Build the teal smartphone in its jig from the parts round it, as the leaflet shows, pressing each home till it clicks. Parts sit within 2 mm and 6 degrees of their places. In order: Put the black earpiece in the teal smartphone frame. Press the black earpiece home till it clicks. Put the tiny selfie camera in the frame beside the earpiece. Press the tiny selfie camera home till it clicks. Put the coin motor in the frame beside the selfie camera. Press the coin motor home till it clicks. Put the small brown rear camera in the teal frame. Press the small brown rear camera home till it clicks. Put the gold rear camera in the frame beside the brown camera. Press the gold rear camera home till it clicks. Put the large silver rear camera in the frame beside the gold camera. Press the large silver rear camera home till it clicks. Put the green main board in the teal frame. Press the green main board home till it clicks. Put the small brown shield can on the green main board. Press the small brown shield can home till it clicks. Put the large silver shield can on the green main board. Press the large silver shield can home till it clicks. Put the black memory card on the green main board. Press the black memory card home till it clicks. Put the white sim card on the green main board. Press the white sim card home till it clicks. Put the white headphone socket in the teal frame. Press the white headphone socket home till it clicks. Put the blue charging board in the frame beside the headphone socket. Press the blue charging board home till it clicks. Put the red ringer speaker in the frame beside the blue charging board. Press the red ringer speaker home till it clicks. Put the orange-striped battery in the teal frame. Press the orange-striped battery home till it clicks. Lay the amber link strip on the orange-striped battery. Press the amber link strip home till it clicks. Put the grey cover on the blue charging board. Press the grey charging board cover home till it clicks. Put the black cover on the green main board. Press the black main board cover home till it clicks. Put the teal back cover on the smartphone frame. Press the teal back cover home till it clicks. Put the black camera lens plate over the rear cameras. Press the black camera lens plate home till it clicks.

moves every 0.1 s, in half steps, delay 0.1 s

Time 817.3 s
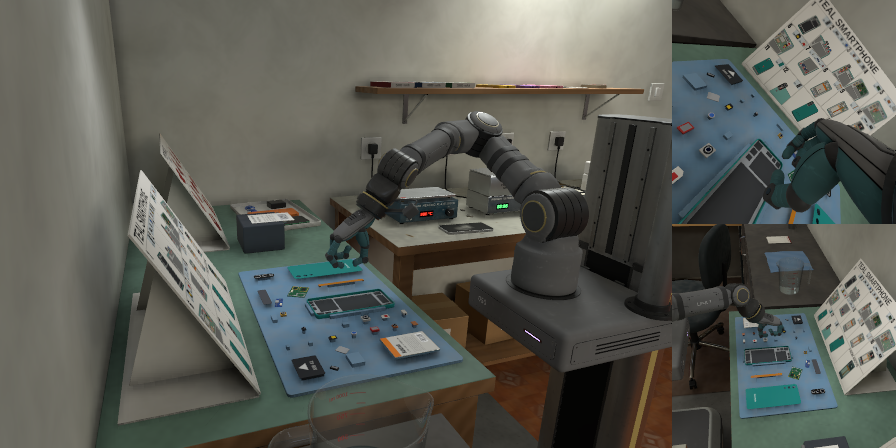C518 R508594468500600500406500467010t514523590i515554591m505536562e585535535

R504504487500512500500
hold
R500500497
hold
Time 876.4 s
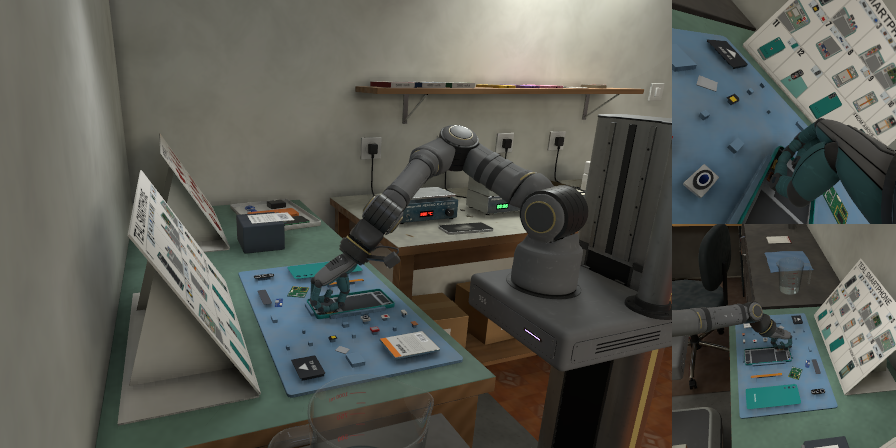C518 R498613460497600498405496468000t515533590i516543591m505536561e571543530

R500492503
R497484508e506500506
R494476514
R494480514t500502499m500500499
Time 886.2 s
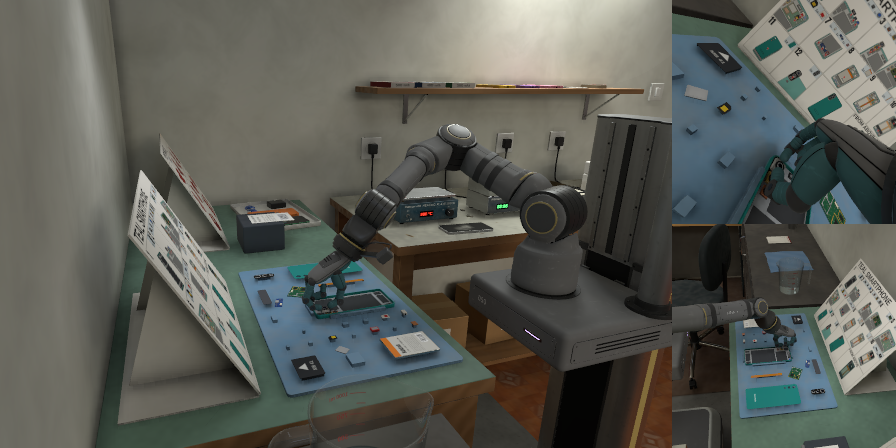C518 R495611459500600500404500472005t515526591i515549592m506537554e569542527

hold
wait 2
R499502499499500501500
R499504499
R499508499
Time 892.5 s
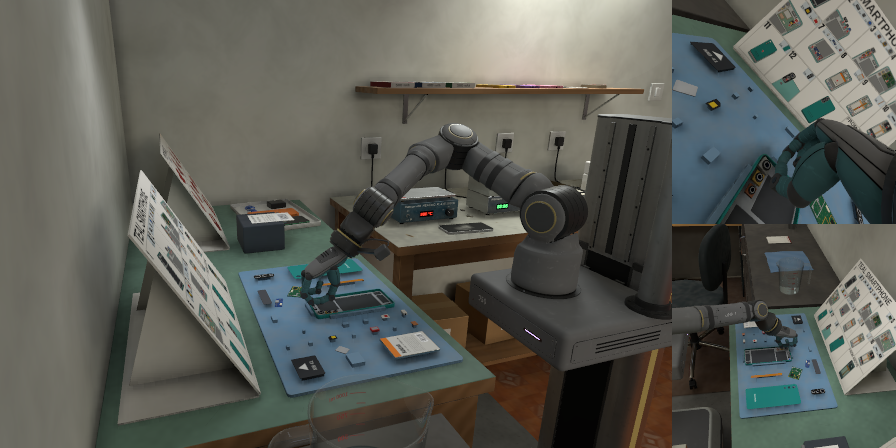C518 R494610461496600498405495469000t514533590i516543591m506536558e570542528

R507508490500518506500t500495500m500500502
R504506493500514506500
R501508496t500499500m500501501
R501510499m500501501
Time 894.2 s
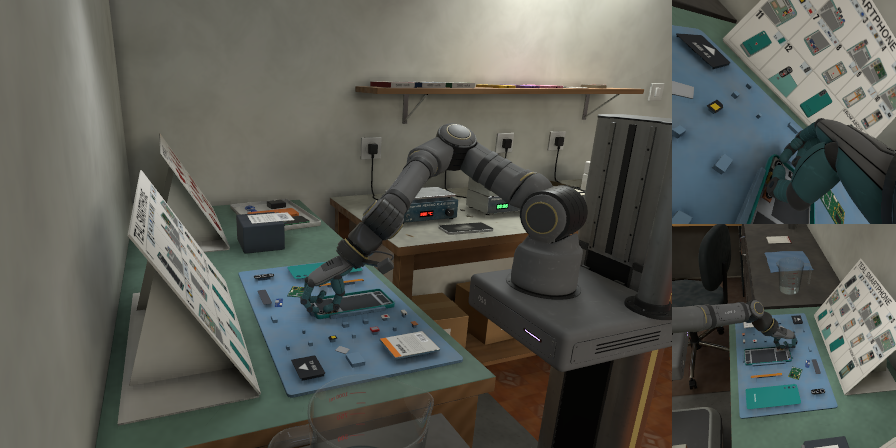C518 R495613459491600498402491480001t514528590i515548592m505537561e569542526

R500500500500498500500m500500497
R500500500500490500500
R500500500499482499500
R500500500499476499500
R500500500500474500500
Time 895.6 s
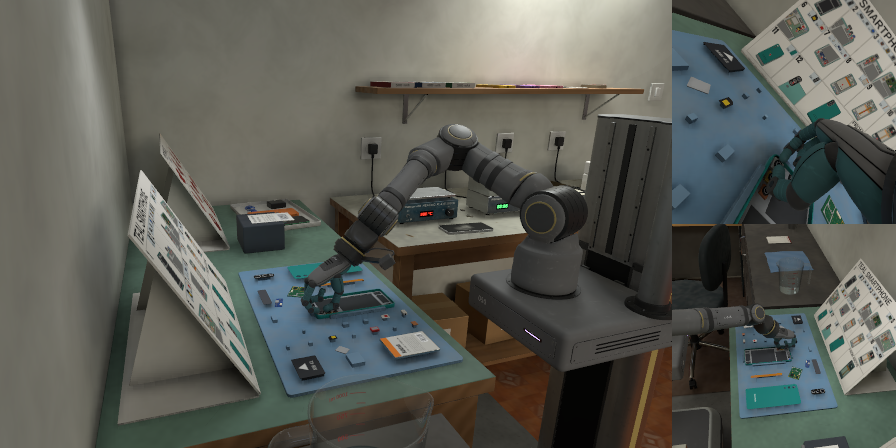C518 R495613459492600497407491465001t515529591i516548593m506537558e570543528

Rt500498500i500502500
Rt500497500i500503500
Rt500496500i500504500
Rt500496500i500505500
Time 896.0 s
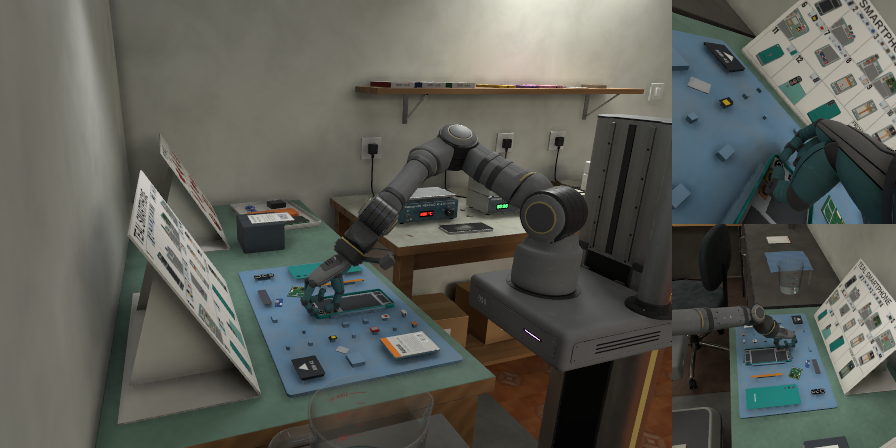C518 R495613459492600497407491464004t515527591i516550592m506537558e570543528

Ri499505500
Rt500498500i499504500
Ri500501500
R499498501t500498500i500499500
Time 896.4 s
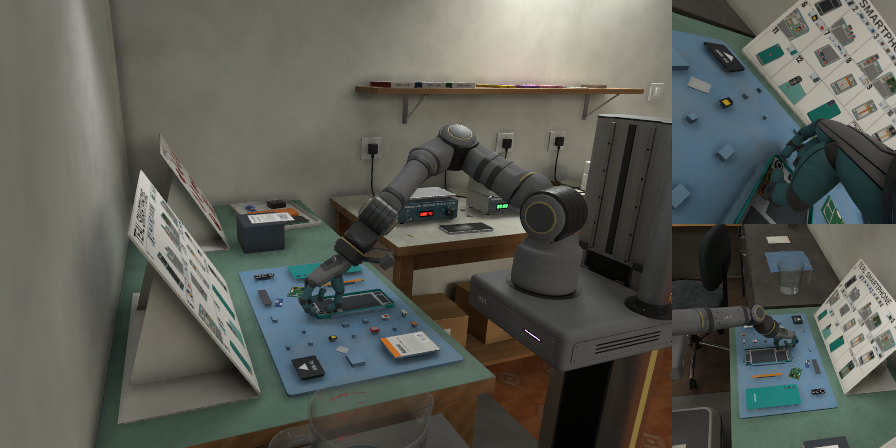C518 R495613459492600497407491465009t515524590i515555592m506537558e570543528

R500494500
R494488500499502501500
R483484500499504501500t500501500i500501499m500500502
R475482500499506504500t500502500i500500499m500500503
R475484500m500500503
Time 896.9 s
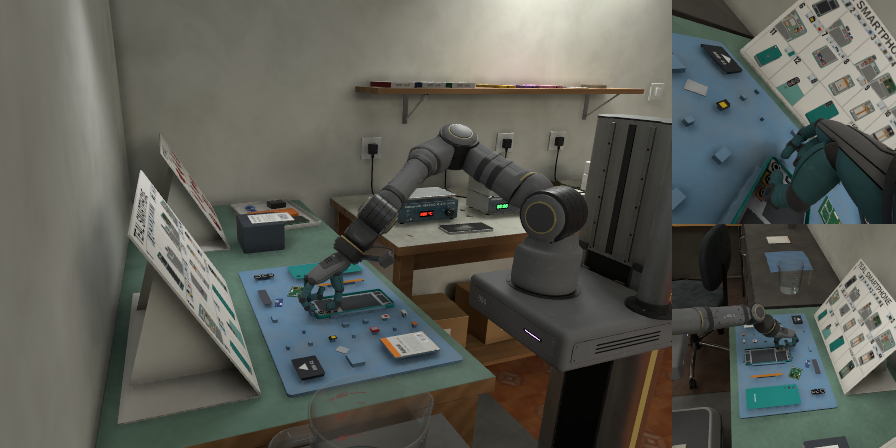C518 R494612459491600497407491465010t515522590i515554592m506537558e571542528

R480488500499504504500m500500503
Rt500501500e496506501
hold
hold
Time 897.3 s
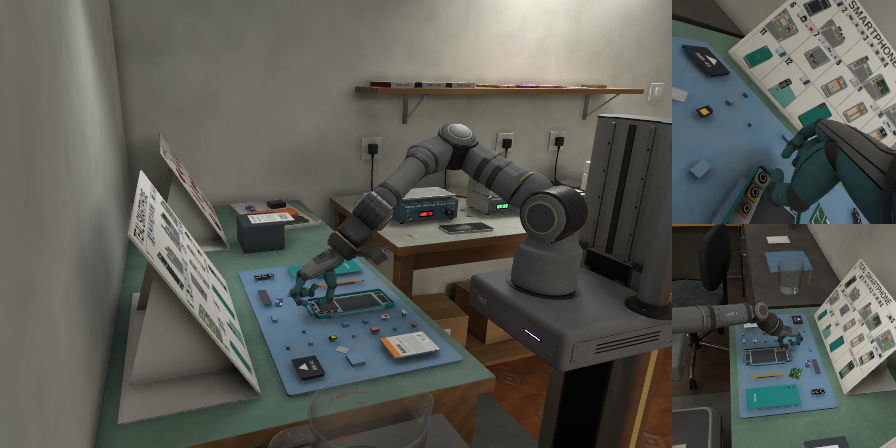C518 R490610459489599496406489468008t515524590i515554591m506537562e570542527

hold
hold
R504502499501498499500i500499500
R511504500500496497500t500502499i500498499m500500498
R517508500501492496500t499500500i500499500m499500500
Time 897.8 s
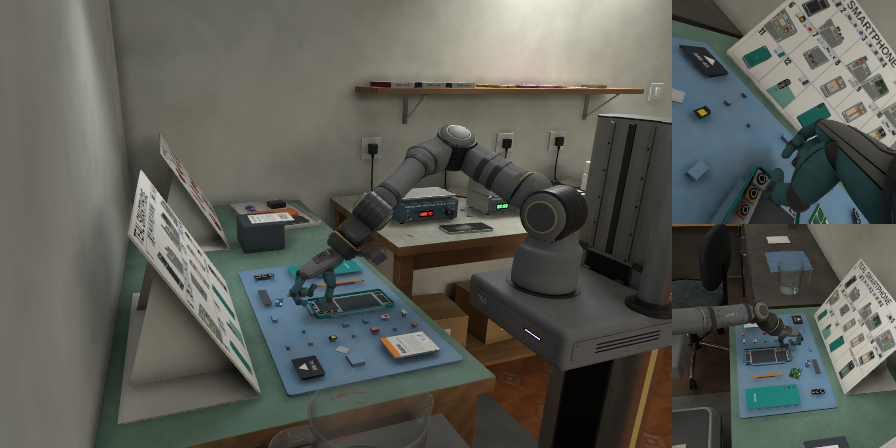C518 R490610459489599496406488468008t515525591i515554591m506537562e569543528

R523510500501490496500t500502499i500498499m500500499
R520510500501490496500m500500498
R516508499t500499500i499500500m500500501
R508508500t500501500i500499500m500500499
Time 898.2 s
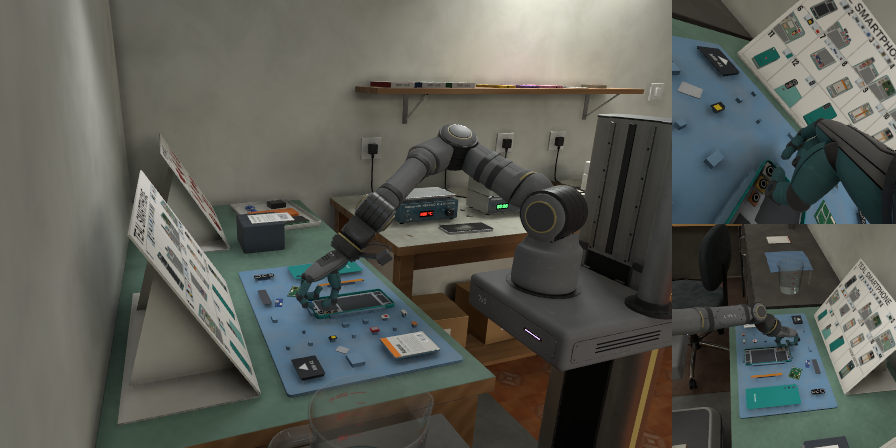C518 R493611459491600497407491463005t515526590i515552591m505537561e570543529

R503510500m500500499
R500510500500498500500m500500498
R500508500t500500501i500501501m500500502
Rm500500502
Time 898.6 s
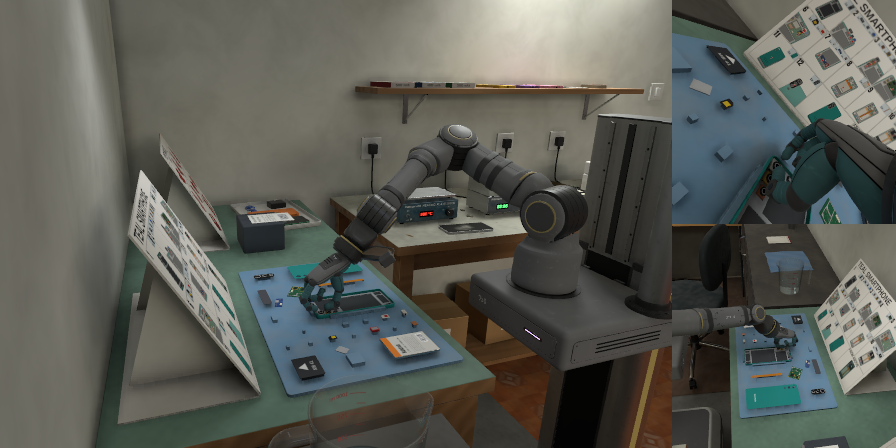C518 R495613459492600497408491462004t515527590i515551591m505537560e571543529

hold
Rm500500501
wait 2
Rt500505500i500495500
hold
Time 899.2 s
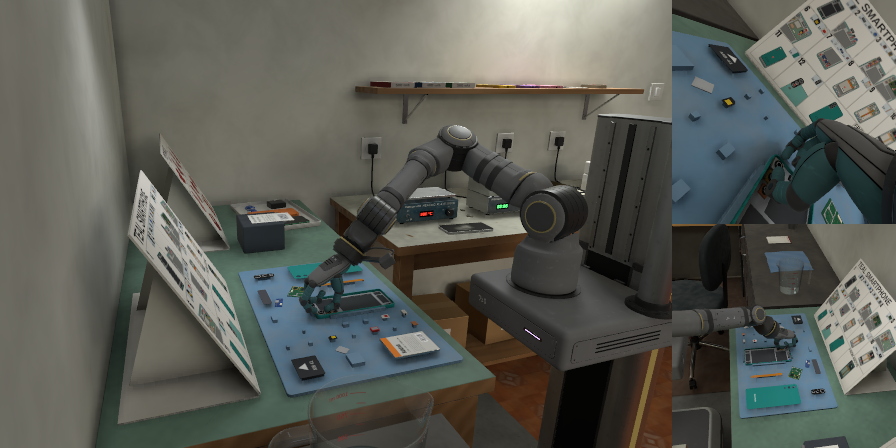C518 R495613459492600496408491461005t515527591i515553592m505536562e570543529

Ri500495500
Rt500498500i501495500
Rt500500498i500497498
Rt501501498m500500498
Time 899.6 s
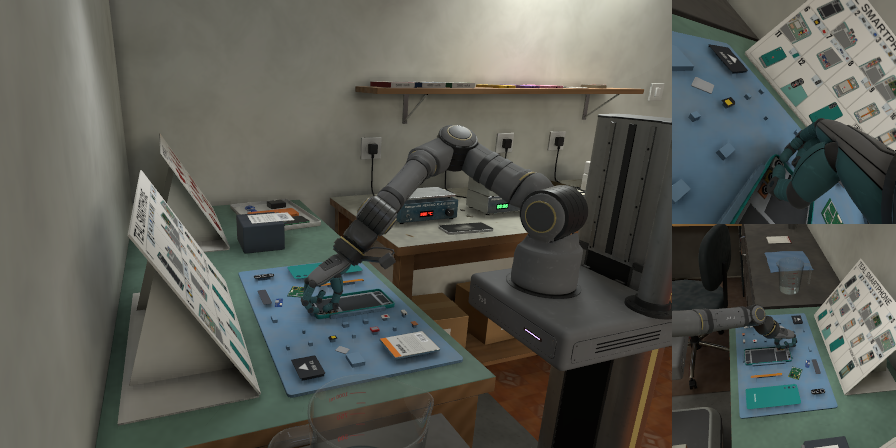C518 R495613459492600496408491461001t514529591i515548593m505536562e570543529

Rt501504498i501498498m500500497
hold
R500500500500506500500m500500498
R500500500500514500500t500503499i500497499m500500498
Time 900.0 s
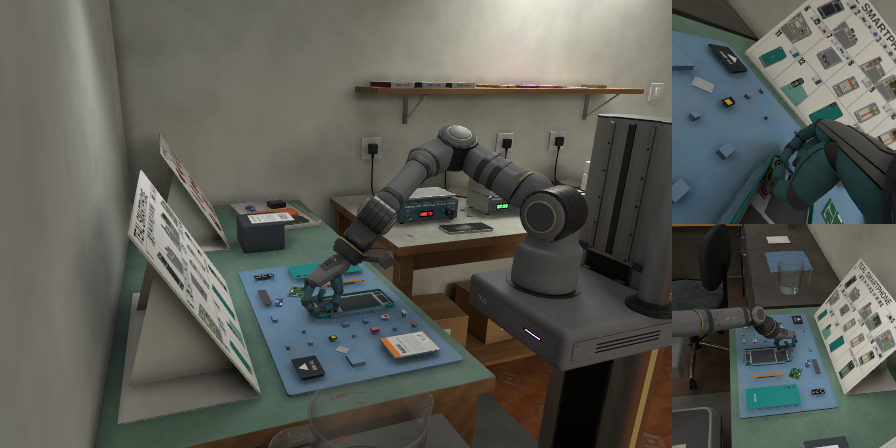C518 R495613459492600496408491461001t515529590i516548592m505536559e570543529

R500500500500524500500
R500500500500528500500
R500500500500526500500
hold
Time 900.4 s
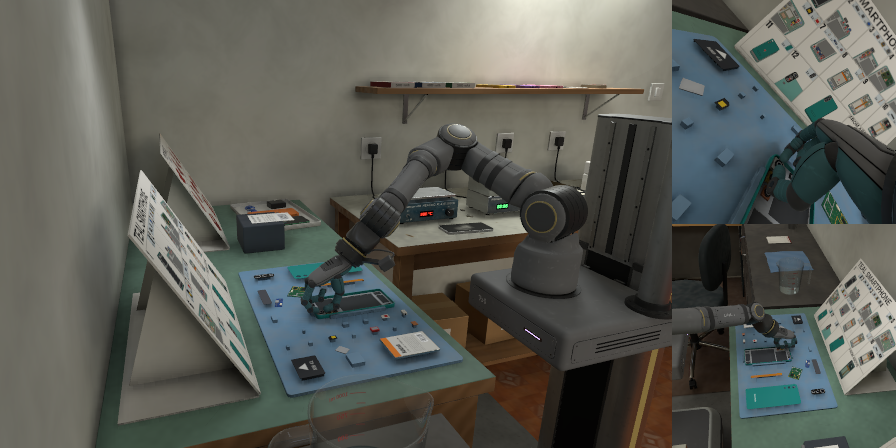C518 R495613459492600497404491473001t515529590i515548592m505536558e570542528

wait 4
Rt500501499i500498499
Rt500501500i500499500
Rt500499500i500501500
Rt500498500i500502500
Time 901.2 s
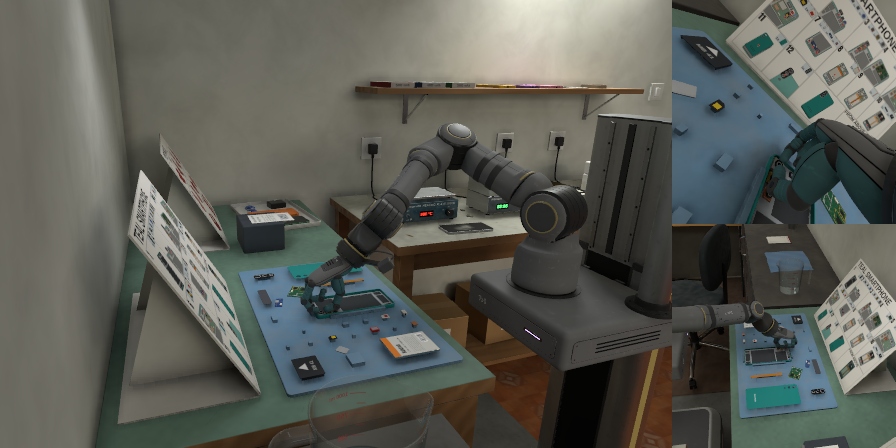C518 R495613459492600498403491478001t514528590i515548592m505536558e569542527

Rt500497500i500503500
Rt500496500i499504500
Rt500496500i499505500
hold
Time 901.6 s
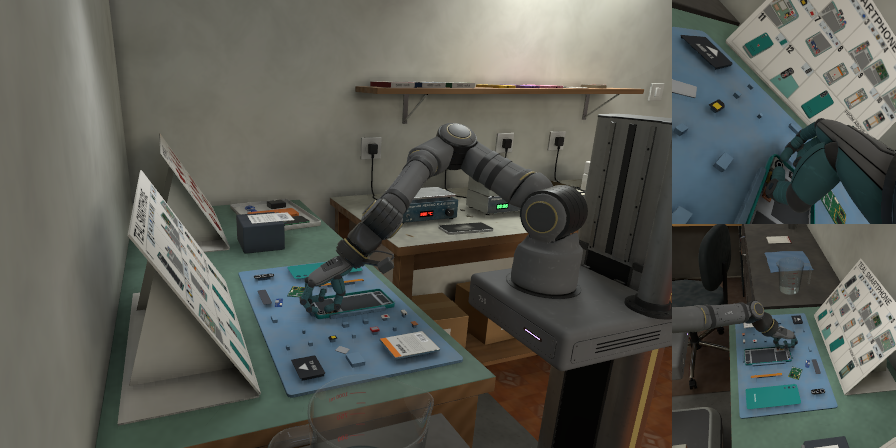C518 R495613459492600498403491478004t514526590i515551592m505536558e569542527

Rt500497500i500503500
Ri500501500
R500496500i500499500
R500494500t500499501
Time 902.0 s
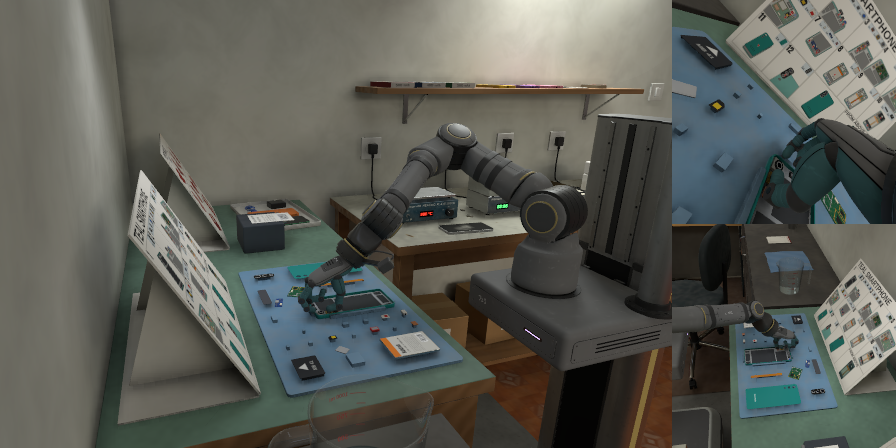C518 R495613459492600498403491478010t514523590i515555592m505536558e569542527

R493488499501496501500t500500501
R482484499500490503500t500502500i500501500m500500502
R475482500499484504500t500502500i500501500m500500503
R475484500499484504500m500500504e500510506
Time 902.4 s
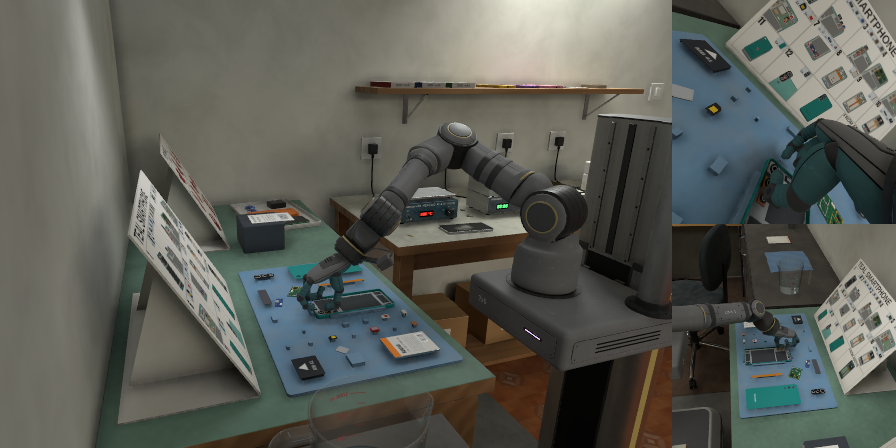C518 R493611459491600498404491475009t514523591i515554592m505536558e569541526

R480488500499486504500
hold
hold
hold
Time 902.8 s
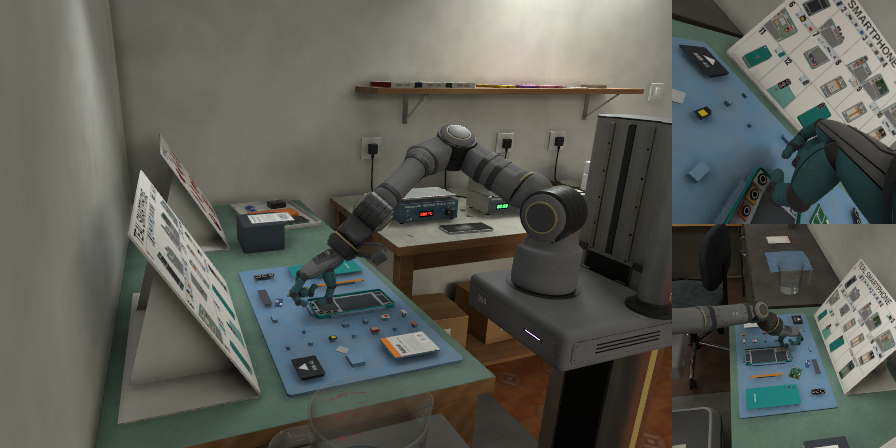C518 R490610459489599497406488468008t514524591i515555592m505536562e569543527

Rm500500501
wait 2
R501506496
R504510490499500499500
R504514490
R503514494
